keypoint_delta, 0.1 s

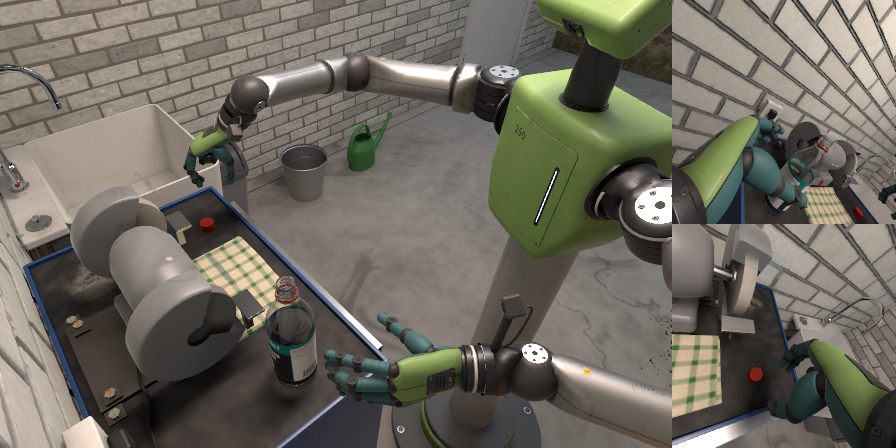R -276 594 806, 1 100 0, -100 1 -2, 50, tips 15 14 124, 24 79 125, 6 79 125, -10 40 66, -21 39 60. L 34 531 348, -73 22 64, 68 18 71, 96, tips 15 9 124, 21 -102 125, 4 -103 125, -12 -103 122, -28 -102 104. Camera 728, 0 67 74, 100 0 0

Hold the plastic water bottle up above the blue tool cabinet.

R499504501504500499495500500t500500500i500500500m500500500r500500499l500500500 L499509499495492497503494501t500501500m500500500r500500500l500500500
